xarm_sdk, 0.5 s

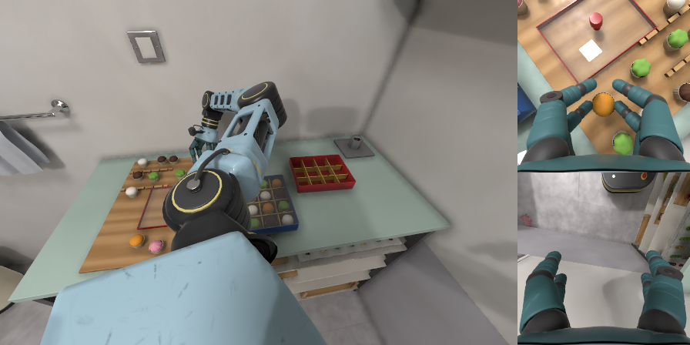R 484 -204 244, 0 0 -100, 0 100 0, 112, tips 19 -66 131, 19 66 131, -19 66 131, -19 -66 131. L 69 668 83, -41 -34 -84, -63 78 0, 20, tips 19 19 129, 19 -17 129, -19 -24 131, -19 23 131. Base. Head 70 44. Camera 81 79 559, 25 67 -70, 94 -35 0
right.set_servo_cartesian([483.6, -203.5, 243.8, -179.9, -0.1, 179.9])
right.set_gripper_position(850)
right.move_thumb(18.6, -65.8, 131.2)
right.move_index(18.6, 65.7, 131.2)
right.move_middle(-18.6, 65.7, 131.2)
right.move_ring(-18.6, -65.7, 131.2)
left.set_servo_cartesian([69.1, 667.6, 82.9, -179.8, -32.3, -141.2])
left.set_gripper_position(150)
left.move_thumb(18.6, 18.9, 129.3)
left.move_index(18.6, -17.0, 129.1)
left.move_middle(-18.6, -23.7, 130.6)
left.move_ring(-18.6, 23.2, 130.9)
base.move(0.0, 0.0, 0.0)
head.move(69.6, 44.2)

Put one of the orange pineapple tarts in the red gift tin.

right.set_servo_cartesian([484.0, -203.7, 243.6, -180.0, -0.1, 180.0])
left.set_servo_cartesian([183.2, 639.9, 130.9, -180.2, -33.0, -171.3])
left.set_gripper_position(149)
left.move_thumb(18.6, 18.9, 129.2)
left.move_index(18.6, -16.9, 129.2)
left.move_middle(-18.6, -16.8, 128.6)
left.move_ring(-18.6, 15.9, 128.9)
base.move(0.1, 0.0, 0.0)
head.move(69.5, 44.2)
